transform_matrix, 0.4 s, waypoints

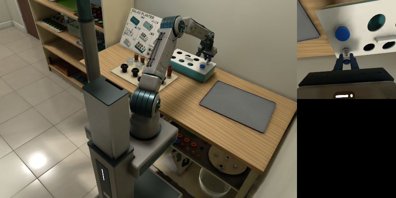R 778 68 122, 44 0 -90, 0 100 0, 20. Base. Camera -504 -473 906, 59 47 -66, 65 -76 4
matrix: -0.897 0.001 0.442 0.778 0.003 1.000 0.004 0.068 -0.442 0.005 -0.897 0.122; gripper: 0.020
base: 0.000 0.000 0.000

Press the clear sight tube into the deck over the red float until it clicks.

matrix: -0.904 -0.001 0.427 0.774 0.002 1.000 0.006 0.068 -0.427 0.006 -0.904 0.119; gripper: 0.012
base: 0.000 0.000 0.001
